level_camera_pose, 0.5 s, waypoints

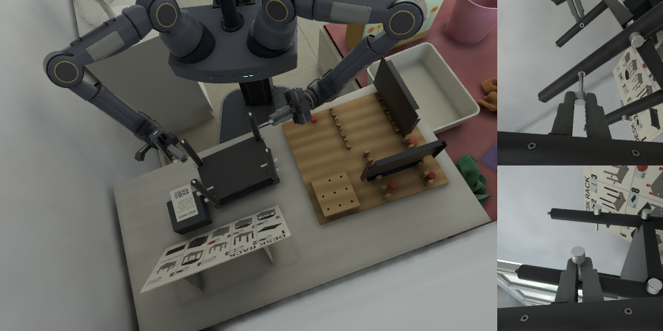R -368 901 377, 75 -22 -62, 7 97 -25, 5. L -69 901 487, -80 -22 -56, 27 71 -66, 12. Base. Camera 1092, -16 93 35, 99 17 0
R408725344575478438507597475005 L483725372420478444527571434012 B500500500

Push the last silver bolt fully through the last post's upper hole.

R409726343576478438507596475000 L482726373421478443528570435000
